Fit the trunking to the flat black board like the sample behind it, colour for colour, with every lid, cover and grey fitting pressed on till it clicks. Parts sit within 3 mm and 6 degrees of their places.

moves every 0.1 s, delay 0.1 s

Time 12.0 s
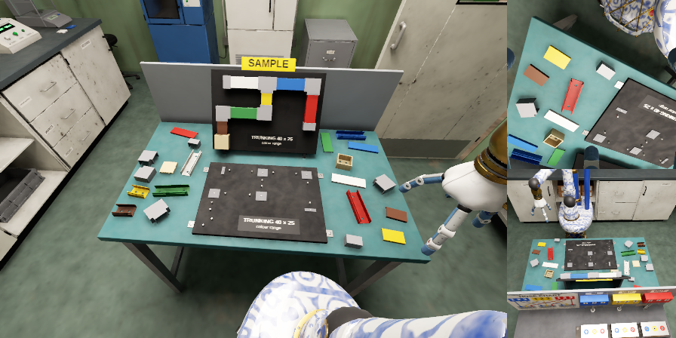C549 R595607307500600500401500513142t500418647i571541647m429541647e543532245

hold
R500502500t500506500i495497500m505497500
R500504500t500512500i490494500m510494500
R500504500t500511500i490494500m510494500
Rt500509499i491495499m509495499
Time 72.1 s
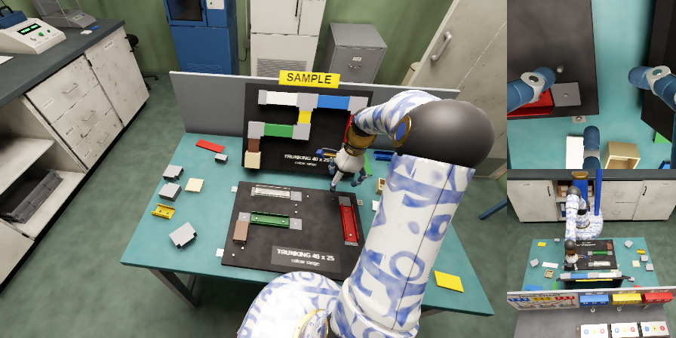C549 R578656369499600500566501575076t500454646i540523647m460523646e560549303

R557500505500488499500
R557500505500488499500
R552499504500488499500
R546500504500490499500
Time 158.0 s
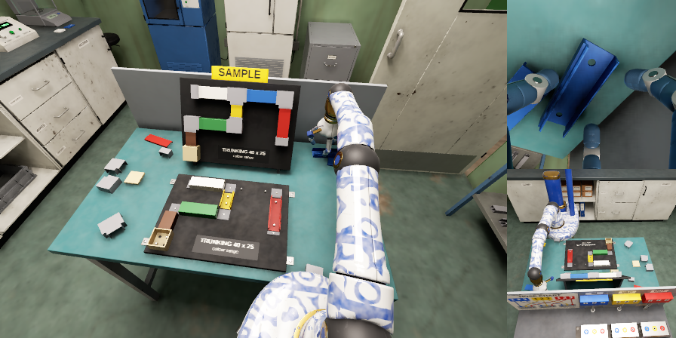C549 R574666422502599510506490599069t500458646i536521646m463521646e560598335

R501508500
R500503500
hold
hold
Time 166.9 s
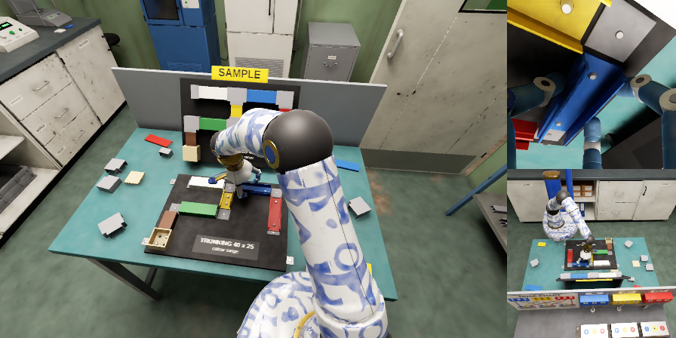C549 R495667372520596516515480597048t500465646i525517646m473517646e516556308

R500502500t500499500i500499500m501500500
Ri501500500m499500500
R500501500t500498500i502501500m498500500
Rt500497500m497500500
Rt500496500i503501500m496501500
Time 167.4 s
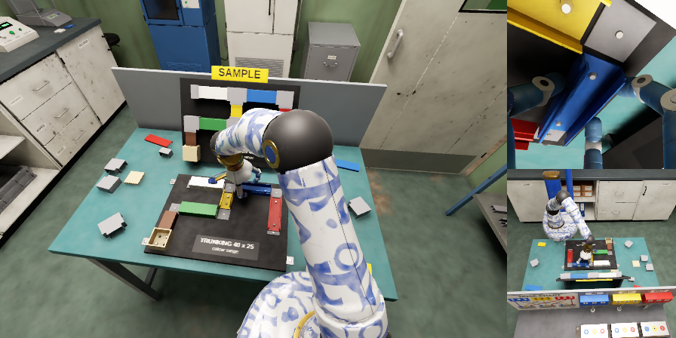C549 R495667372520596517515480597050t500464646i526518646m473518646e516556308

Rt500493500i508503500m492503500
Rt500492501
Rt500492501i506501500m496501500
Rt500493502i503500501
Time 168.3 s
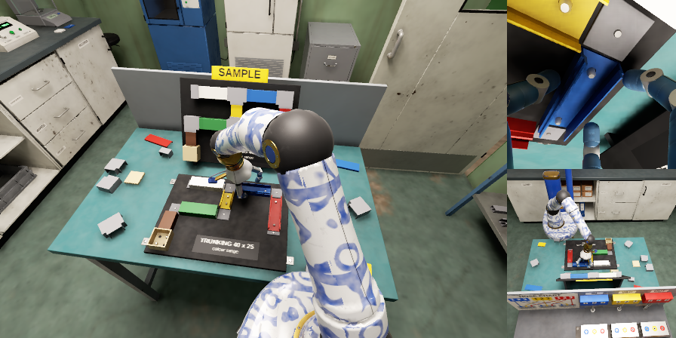C549 R495667372521596517515480597066t500458647i535520647m465520646e517556308

R501488500500499500500
R504481501500498500500t500504500
R511479503499496501500t500507500
R527483508496490502500e527491499
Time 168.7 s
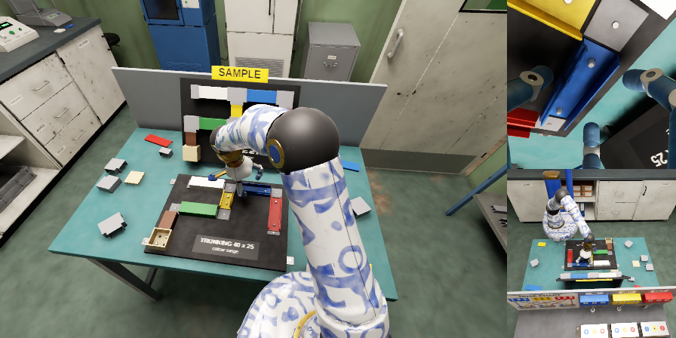C549 R495662372520596517514480597069t500453647i535520647m465520646e518553306

R543491512494484502500e536494505
R553497516493480502500
R556499517493478502500
R557500517492478502500
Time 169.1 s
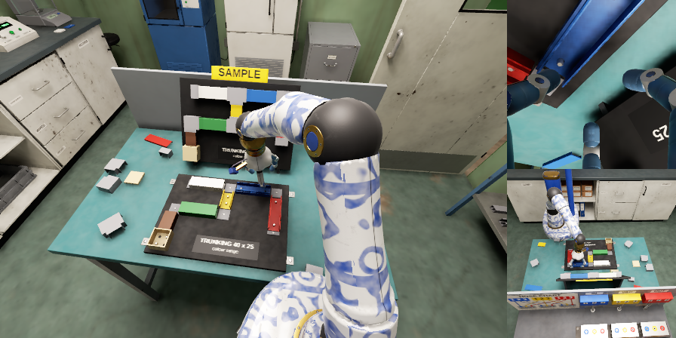C549 R511657377514598514493487599065t500459647i535520647m465520646e532550307

R557500517492478501500
R557500518492477500500
R556500518492477499500
R556500518492478498500
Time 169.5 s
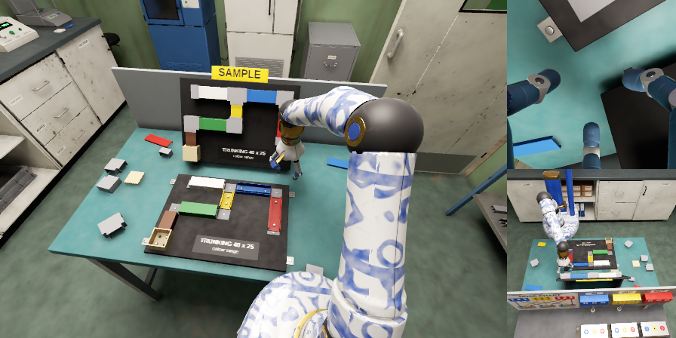C549 R536657385508599506460497591065t500459647i535520647m465520646e548554312

R556501517492478498500
R556501517493478497500
R556500517493478497500
R555499517493478496500
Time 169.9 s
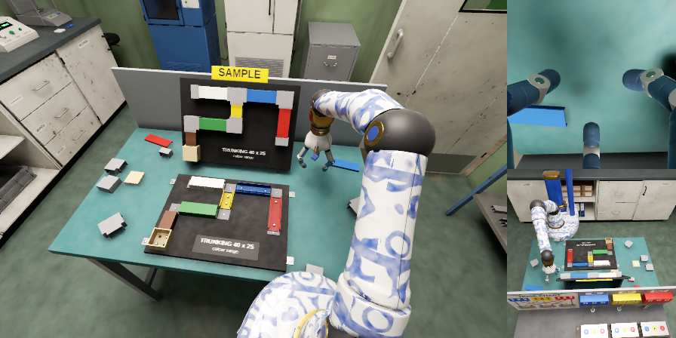C549 R561657392510600498432508573065t500459647i535520647m465520646e560563318

R554500517494478495500
R550502516495479495500
R543505514496482495500
R532511510497487496500
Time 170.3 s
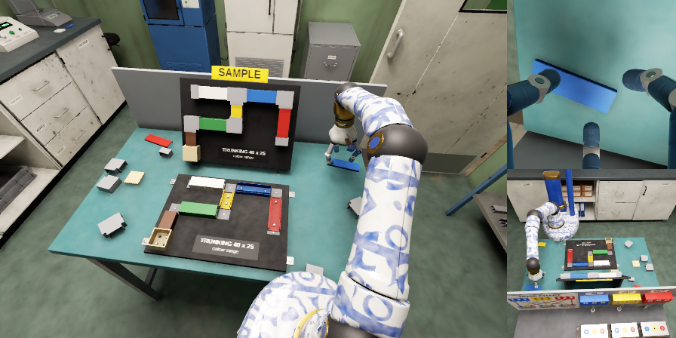C549 R585657400516598493413518545065t500459647i535520647m465520646e567577325

R522517507498491497500
R511519505500495498500
R503516502
R499508500
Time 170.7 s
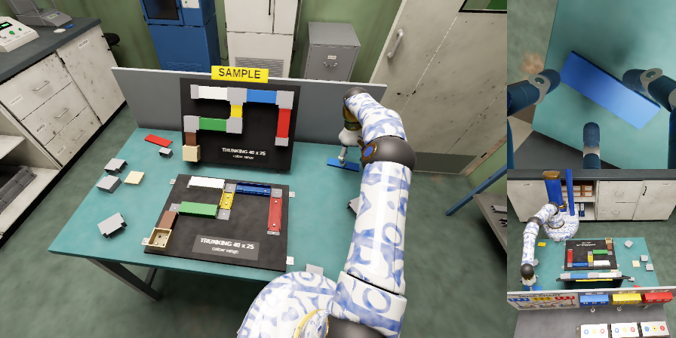C549 R595664403521598492408522531065t500459647i535520647m465520646e570586329

hold
hold
hold
R500504501t500506500i495497500m504498501
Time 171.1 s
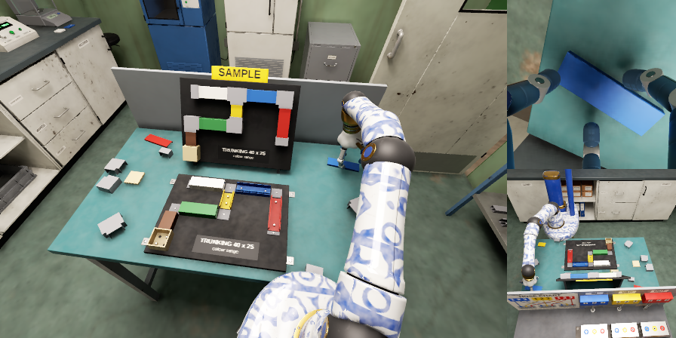C549 R595666403521597493408522531065t500459647i535520647m465520646e570586329

R500508502
R500508501t500505499m504498500
R500506500t500505499i495497499m505497499
Rt500500499i499500500m501499500
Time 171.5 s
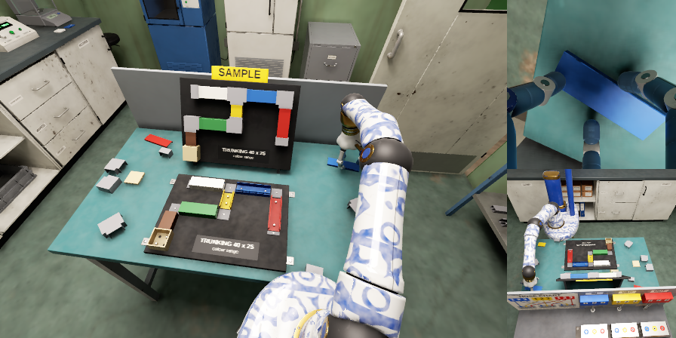C549 R595669403521597493408522532056t500465647i531518647m468518647e570588329

Rt500499500
hold
Ri501500500
R500500500t500502500i497498500m503499500
R500501500t500508500i492495500m508496500
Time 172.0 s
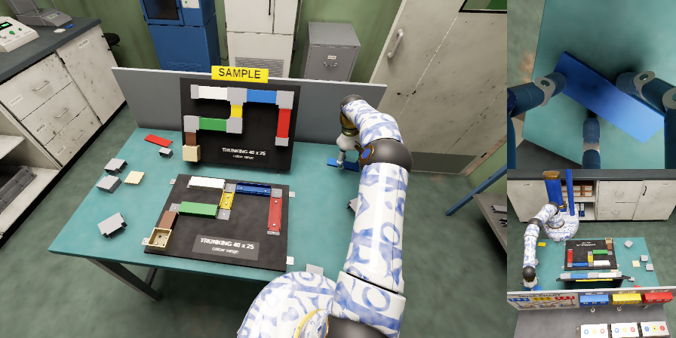C549 R595669403521597493408522532054t500465647i530517647m470517647e570588330

Rt500512500i489494500m511494500
R500501500t500512500i489494500m511494500
Rt500506500i498499499m505497499
Rt500500499i494498497m506498497
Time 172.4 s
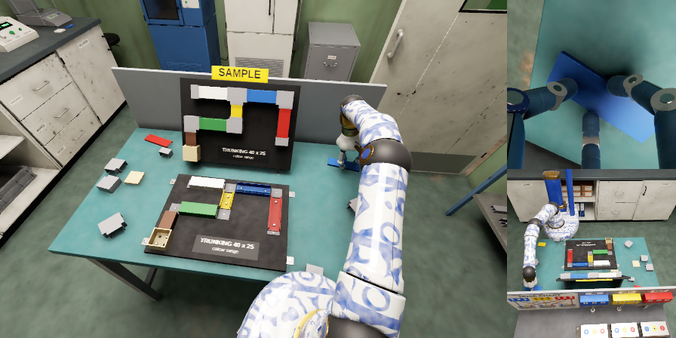C549 R595670403521597493408522532033t500478647i523512648m477512648e570589330

Rt500502498i490496495m510496495
Rt500504497i487495494m512495494
Ri487495495
hold
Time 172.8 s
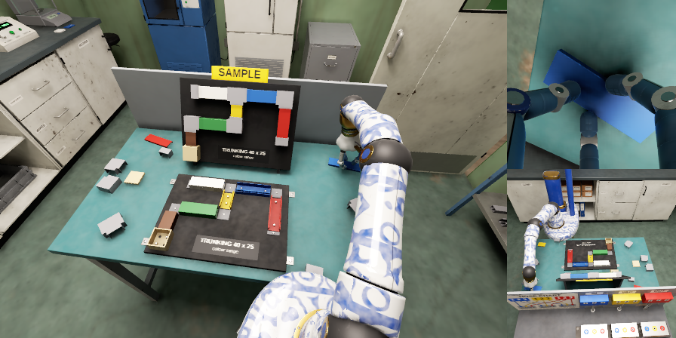C549 R595670403521597493408522532030t500481644i523510646m477509646e570589330

hold
Rm512498496
hold
hold
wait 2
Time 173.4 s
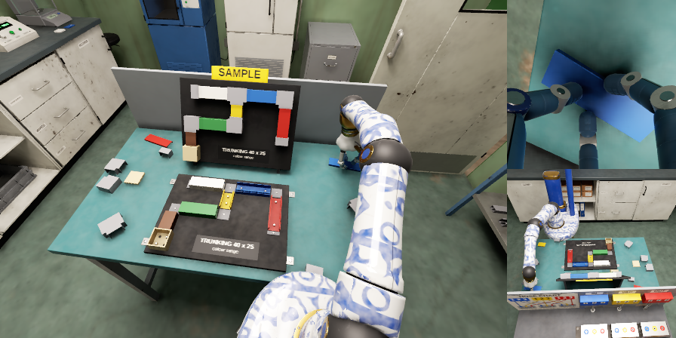C549 R595670403521597493408522532029t500482643i523508646m477509646e570589330

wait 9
R500491500
R499480499
R492471495
R483469490500499500500
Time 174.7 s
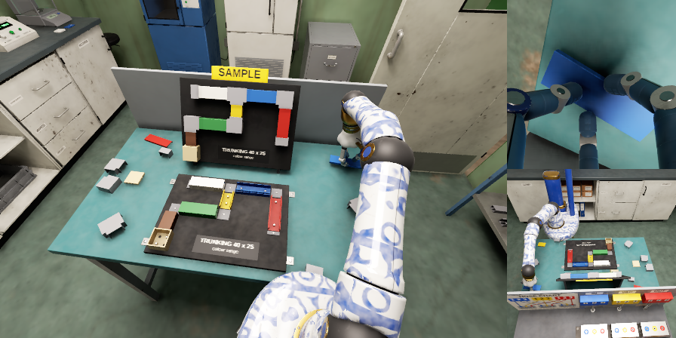C549 R595664403521597493408522531029t500482643i523508646m477509646e569587329

R469474482500498500500e494462482
R457483475499498500500e491460479
R450491473499497500500
R447497473500497500500
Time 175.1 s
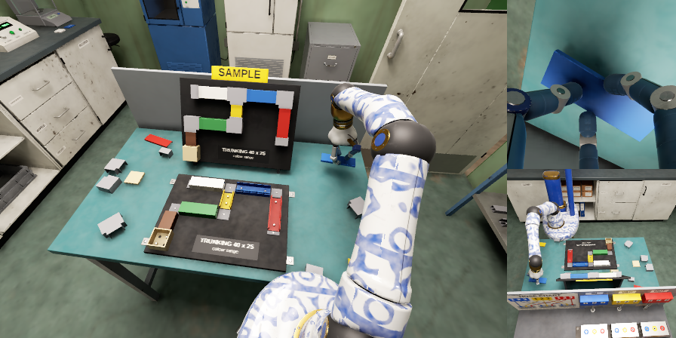C549 R580655395522597494407523529029t500482643i523508646m477509646e566571322

R446499474500497501500
R445499476499497501500
R444500479499497501500
R443501480499497501500
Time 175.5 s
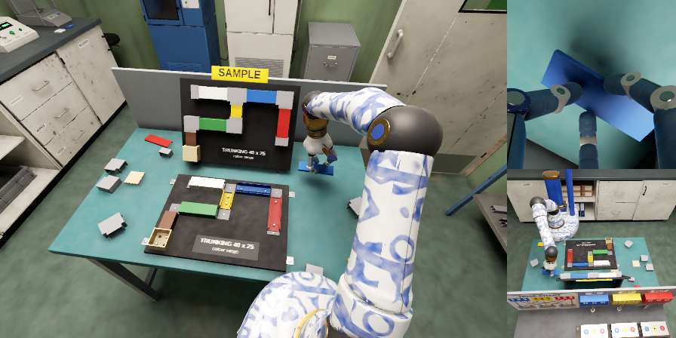C549 R556654383522597495406523524029t500482643i523508646m477509646e558559315

R442501481499498501500
R442500483500498501500
R442500485500497500500
R443499486500497500500
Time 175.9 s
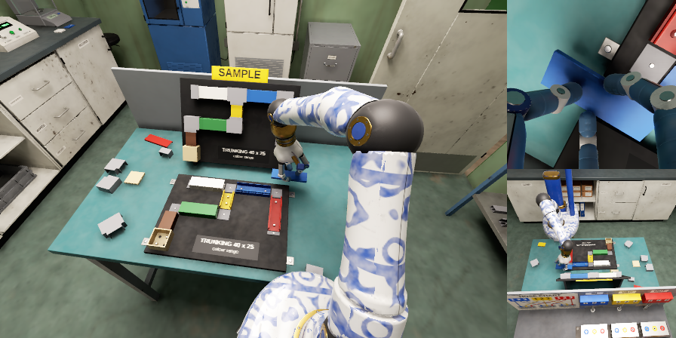C549 R531654375522597496405522521029t500482643i523508646m477509646e548555312

R447500488499497501500
R452501489499497501500
R461505491e485507505
R469509493500499500500e488508506
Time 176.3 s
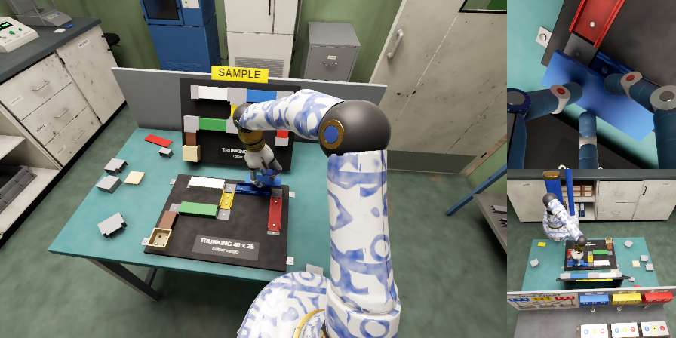C549 R509655370522597496404523516029t500482643i523508646m477509646e537555313

R483512497
R494513499
R500508500
R500502500
